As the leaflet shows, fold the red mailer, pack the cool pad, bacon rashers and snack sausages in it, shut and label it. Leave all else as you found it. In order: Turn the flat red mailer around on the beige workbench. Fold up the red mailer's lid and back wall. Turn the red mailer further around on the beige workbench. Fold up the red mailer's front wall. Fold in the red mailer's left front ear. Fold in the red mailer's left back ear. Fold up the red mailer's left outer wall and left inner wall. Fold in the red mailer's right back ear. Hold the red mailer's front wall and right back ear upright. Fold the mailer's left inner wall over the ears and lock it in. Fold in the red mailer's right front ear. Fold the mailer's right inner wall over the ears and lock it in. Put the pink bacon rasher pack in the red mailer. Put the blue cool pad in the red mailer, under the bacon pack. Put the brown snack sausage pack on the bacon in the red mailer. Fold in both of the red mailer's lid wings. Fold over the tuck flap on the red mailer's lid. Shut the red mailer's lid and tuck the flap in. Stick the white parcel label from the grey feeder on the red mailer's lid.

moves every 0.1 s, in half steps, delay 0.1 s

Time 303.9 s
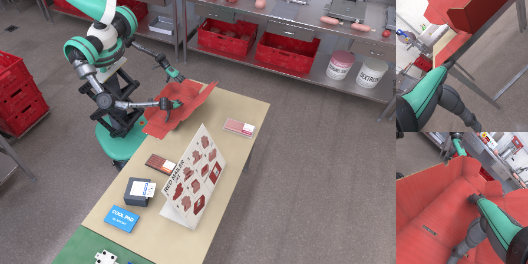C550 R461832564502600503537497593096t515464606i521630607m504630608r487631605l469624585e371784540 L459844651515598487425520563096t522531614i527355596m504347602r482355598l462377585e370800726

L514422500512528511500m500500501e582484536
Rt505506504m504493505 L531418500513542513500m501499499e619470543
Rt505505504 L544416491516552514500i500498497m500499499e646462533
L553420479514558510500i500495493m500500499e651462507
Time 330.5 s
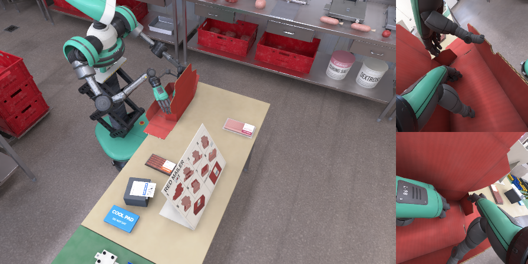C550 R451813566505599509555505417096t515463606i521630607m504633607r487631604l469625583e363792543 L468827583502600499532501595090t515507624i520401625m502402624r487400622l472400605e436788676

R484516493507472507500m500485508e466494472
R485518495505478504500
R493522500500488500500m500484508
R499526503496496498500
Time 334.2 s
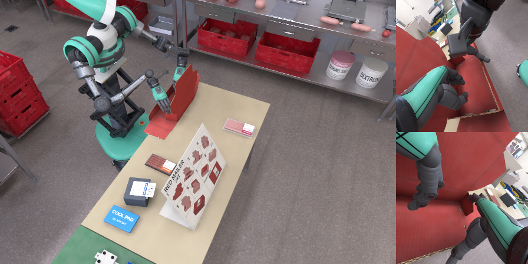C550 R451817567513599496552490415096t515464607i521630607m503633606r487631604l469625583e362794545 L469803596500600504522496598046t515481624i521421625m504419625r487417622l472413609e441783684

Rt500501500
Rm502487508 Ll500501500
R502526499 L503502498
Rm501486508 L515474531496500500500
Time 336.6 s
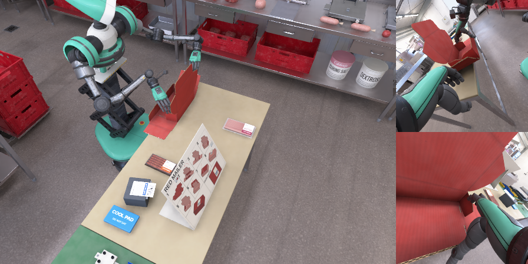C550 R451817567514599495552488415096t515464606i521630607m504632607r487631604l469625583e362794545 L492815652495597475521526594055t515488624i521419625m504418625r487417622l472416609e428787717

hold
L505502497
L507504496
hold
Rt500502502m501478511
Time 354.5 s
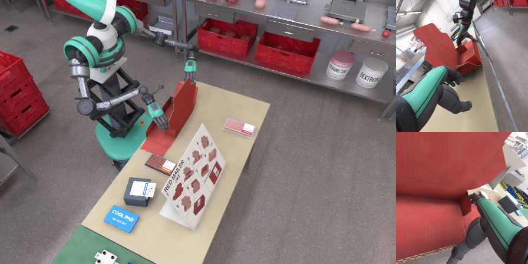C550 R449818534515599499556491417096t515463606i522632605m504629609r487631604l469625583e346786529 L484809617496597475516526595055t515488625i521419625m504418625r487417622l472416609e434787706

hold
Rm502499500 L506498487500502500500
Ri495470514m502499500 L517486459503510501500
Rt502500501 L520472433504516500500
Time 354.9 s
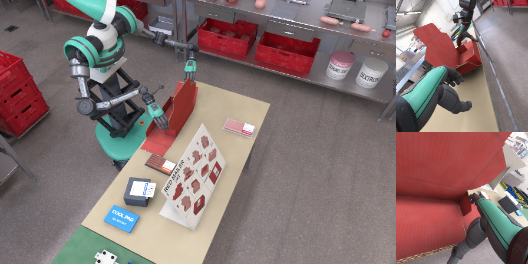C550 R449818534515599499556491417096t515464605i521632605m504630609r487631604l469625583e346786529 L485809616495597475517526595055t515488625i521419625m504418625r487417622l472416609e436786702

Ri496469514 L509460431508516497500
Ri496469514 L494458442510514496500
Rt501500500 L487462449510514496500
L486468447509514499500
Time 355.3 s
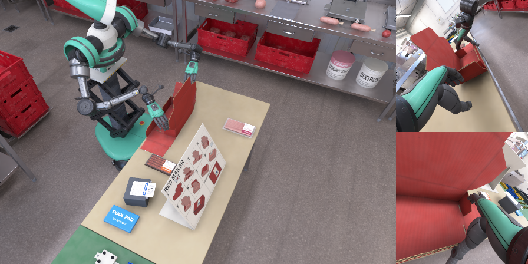C550 R449818534515599499556491417096t516463606i521632606m504630609r487631604l469625583e346786529 L485801604494598481529520594054t515488625i521419625m504418625r487417622l472416609e443780690

L483472442509512499500
Rt500501500m503500500 L473478427510510496500m500492501
Ri498469514 L459486401511508495500i500498500m500488502
Ri500469514 L457488397513506494500i500497500m500486502r500495500
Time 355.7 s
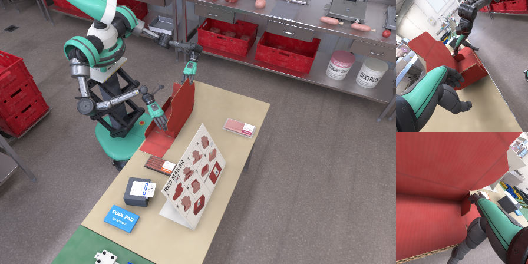C550 R449818534514599499555491417096t513463605i518630607m504630608r487631604l469625583e346786529 L482795594495599487535513593049t515488625i521420625m504428624r487421622l472416609e445775678

L470494434i500498500m500486501r500498500
R502502499t501500501i502517494m500499500 L490496480m500494500
R500504504i503526490m498500500 Lm500500499
R500508504t500499500i503524489 Li500501500m500504500r500501500
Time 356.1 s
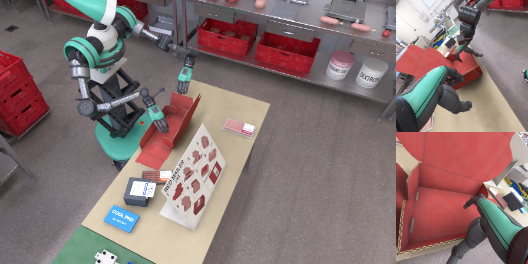C550 R448822534510599505556498417096t515464606i519612617m506629608r487631604l469625583e347786530 L477794582497600493537508592058t515488625i521418625m504413626r487417622l472416609e446773672

R500510500 Lm500505500
R499512498
R499514498
R500514500i500501499 Li500499500
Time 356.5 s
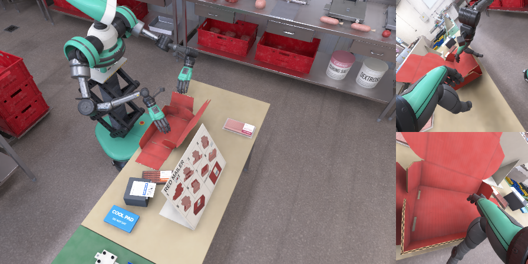C550 R448823534510599505556499417096t515463606i521629608m504630608r487631604l469625583e347787530 L477794582497600492537508592055t515488625i521419625m504418626r487418622l472416609e445773672

hold
hold
hold
R502500499506500506500 L503488501502498499500
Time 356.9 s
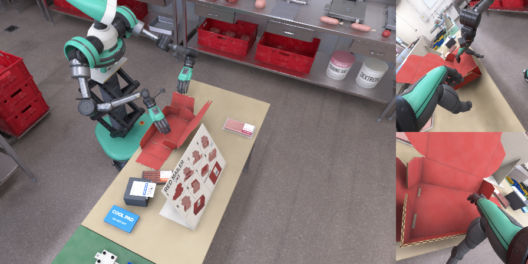C550 R448825534510599505556499417096t515463606i521630607m504630608r487631604l469625583e347787530 L477794582497600492537508592055t515488625i521419625m504418626r487418622l472416609e446773672

R503500498512500511500t500501500 L506476501504496500500
R504498495514502515500 L507468500504496500500
R502500496515502517500 L507470500504496500500
R502500496519502519500 L508464502503496498500
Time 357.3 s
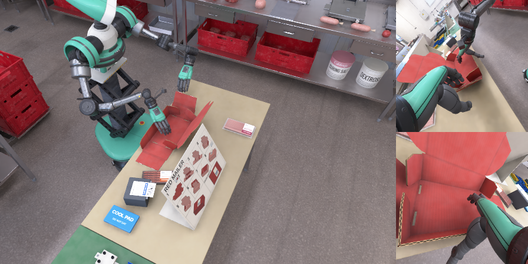C550 R448825534502599513555510417096t515464606i521630607m504630608r487631604l469625583e351786531 L478789582497600494535506593055t515488625i521418625m504418626r487418622l472416609e447770671

R502504496520500521500 L508464502505494497500
R503510498514500515500 L506476501
R502516499
R499516498t500500501 L500500500
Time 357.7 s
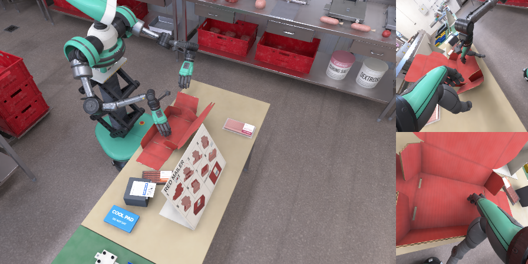C550 R449826534491597524553525419096t515463605i521630607m504630608r487631604l469625583e355785532 L480784583499600497532503595055t515488625i521418625m504418626r487418622l472416609e448767670

R498518501m500501500 L501500502
R501516513 L503500512e505498516
R503516531 L506502529
R505514553 L509502549
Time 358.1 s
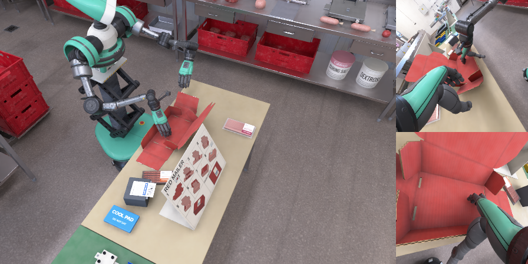C550 R449826535492597522553523418096t515464606i521630607m502632606r487631604l469625583e356786533 L480784585499600497532503595055t515488625i521418625m504418626r487418622l472416609e448767673

R506512570 L510500565
R507508578m503493506 L510500572
R508508580m504491507 L509500575
R508508580m504489507e525510525 L510500572
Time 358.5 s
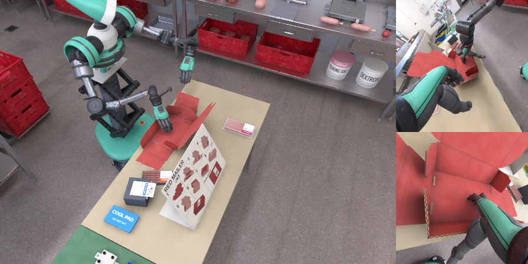C550 R450827548492597522552523418096t515464606i521630607m502637604r487631604l469625583e360789538 L481784598499600497532503595055t515488625i521418625m504418626r487418622l472416609e448770684

R508510580m504488508 L510500572
R507510578m503487508 L510500572
R508510580m503486508 L510502572
R506510581m503485508 L511500574
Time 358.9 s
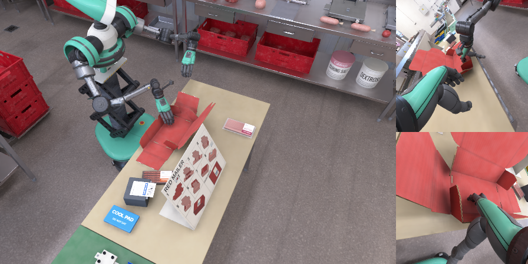C550 R452827563492597521552522418096t515464606i521630607m503635605r487631604l469625583e365791543 L483784613499600497532503595055t515488625i521418625m504418626r487418622l472416609e447772695

R506510581m503485508 L510500572
R506512581m503486507 L510500572
R507512578 L510500569501502502500
R504512571e522506531 L509500560
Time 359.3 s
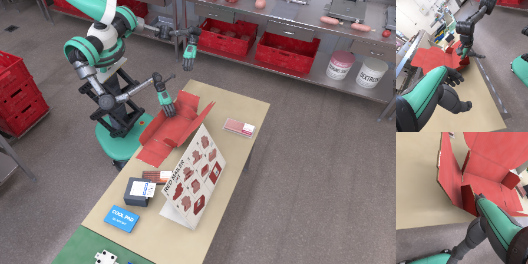C550 R454826578492598521552522418096t515464606i521630607m504630607r487631604l469625583e371793551 L485784628499600497532503595055t515488625i521418625m504418626r487418622l472416609e444772706

R503512554509500504500 L508500547
R500512533m502489506 L504500526
R499512517
Rm502490507
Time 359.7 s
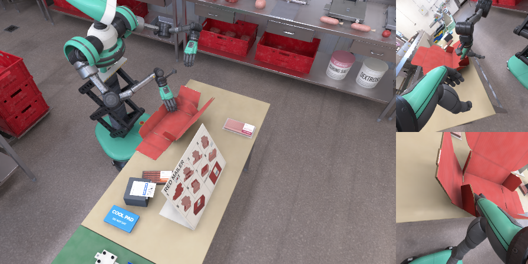C550 R455826586492597521552522417096t515464606i521630607m505630608r487631604l469625583e373793554 L486784636499600497533503594055t515488625i521418625m504418626r487418622l472416609e443772710

hold
hold
Rm501492505
Rm501492505
hold
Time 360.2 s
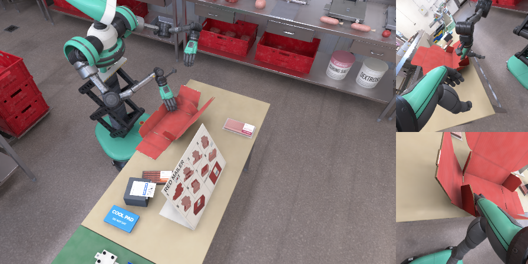C550 R455826587493597521552522417096t515464606i521630607m504629609r487631604l469625583e374793554 L486784636499600497533503594055t515488625i521418625m504418626r487418622l472416609e443772709

Rm501493505 L503502501
L504502500
R498514504508498505500m501494504
hold
Rm501494504
hold
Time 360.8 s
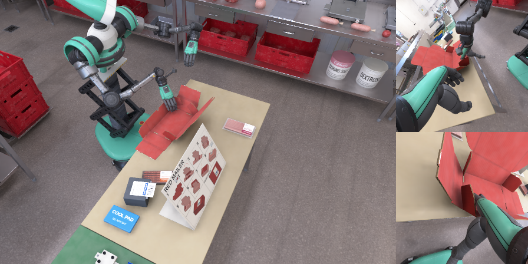C550 R455826587492597521552522417096t515464606i521630607m504629609r487631604l469625583e374793554 L486784636499600497533503594055t515488625i521418625m504418626r487418622l472416609e443772709

R496490500m501495504 L500498486502498499500t500506500i500494500m500494500r500494500l500494500
R497448495 L499496461t500511500i500488500m500489500r500488500l501492499
R502410480m500498501 L497494454502498499500t500516500i500484500m500484500r500485500l501489497
R504396465m499505497 L497496473502498499500r500488500l500491496
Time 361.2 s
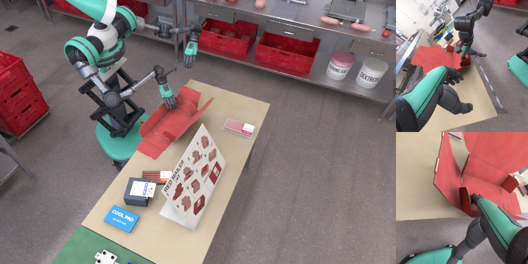C550 R455817585491597524552525418096t515464607i521630607m505624613r487631604l469625583e376791553 L486783630499600498532502595077t515499625i521407626m504407626r487407622l473407608e445772705

R515410448498508497500m499506496 L497496481502498499500
R539432438489518490500e529460482 L497494464503498498500
R552456439485524488500m500502498e529462489 L498494459
R549476450488522489500 L498498475502498499500
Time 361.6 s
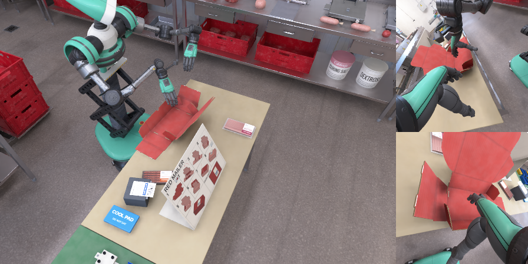C550 R462802574498598519545518412096t515464607i521630607m504630609r487631604l469625583e381783550 L486782624500600500531500595089t515505625i521401625m504401626r487400622l473403606e446771700

R542484462489520490500
R537486465489518490500 L498498501
R529488475492514491500
R515496486 L500500500
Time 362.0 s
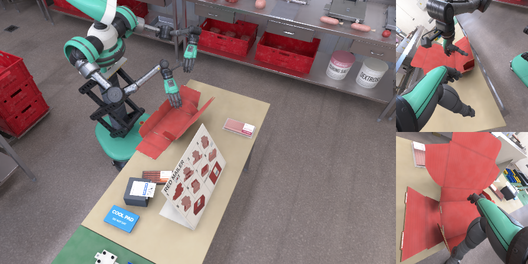C550 R470799566506599512534509406096t515464607i521630607m504630608r487631604l469625583e385780551 L486782623500600500530500595089t515505625i521401625m504401626r487400622l473403606e446771700

hold
R499500498
hold
hold
hold
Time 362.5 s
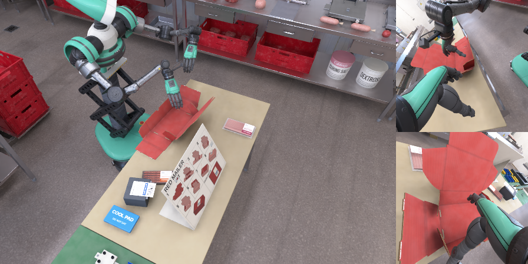C550 R470799566507599512533509406096t515464607i521630607m504630608r487631604l469625583e385780551 L486782623500600500530500595089t515505625i521401625m504401626r487400622l473403606e446771700

L498498501
L497498502
hold
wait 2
B502496498
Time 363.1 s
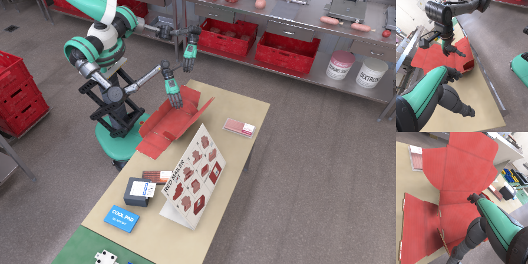C550 R470799566507599512533509406096t515464607i521630607m504630608r487631604l469625583e385780551 L485782623500600500530500595089t515505625i521401625m504401626r487400622l473403606e446771700

B508486492
B517472485
B524461479
L501502483503500501500 B527454476
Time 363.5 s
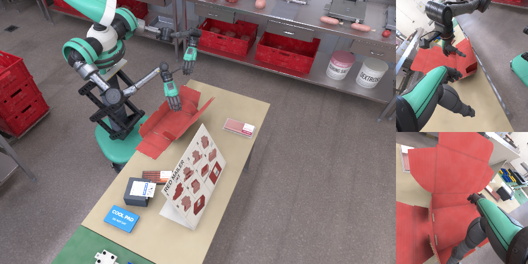C550 R468799551508599511530508405096t515464607i521630607m504630608r487631604l469625583e383780538 L486782608500600500534500594089t515505625i521401625m504401626r487400622l473403606e450771685

B527454475
B523461479
B516473485
hold
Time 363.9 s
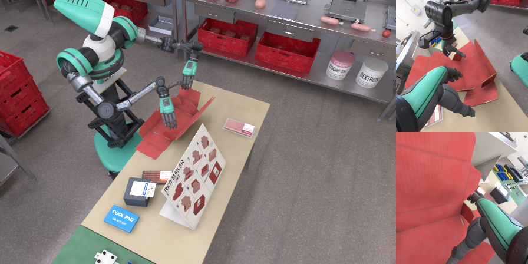C550 R464800523508599512524509403096t515464607i521630607m504630608r487631604l469625583e378780517 L485782578500600501539499592089t515505625i521401625m504401626r487400622l473403606e454771660

hold
hold
hold
hold
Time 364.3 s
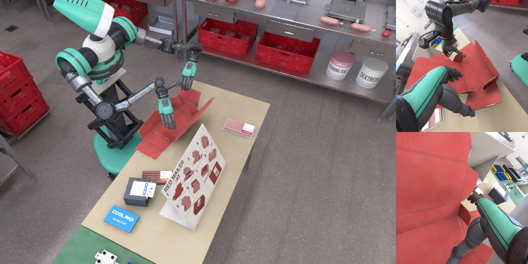C550 R464799524508599511524508403096t515464607i521630607m504630608r487631604l469625583e377780517 L485782580500600500539500592089t515505625i521401625m504401626r487400622l473403606e454771660

R499502494500500500500
hold
hold
hold
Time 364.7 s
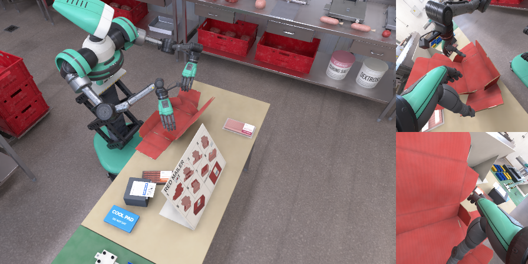C550 R464799523508599511524508403096t515464607i521630607m504630608r487631604l469625583e377780517 L485782579500600500539500592089t515505625i521401625m504401626r487400622l473403606e454771659

hold
hold
L480520468
L461540437
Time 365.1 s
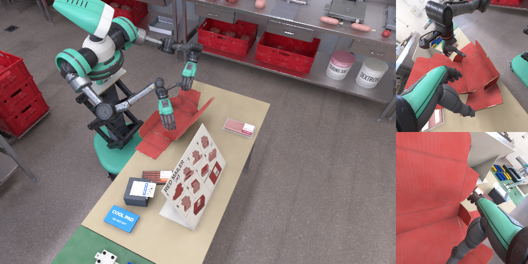C550 R464799523508599511524508403096t515464607i521630607m504630608r487631604l469625583e377780517 L484783577500600500539500592089t515505625i521401625m504401626r487400622l473403606e453771659

L451552418
L452552419
L456564431
L465578444
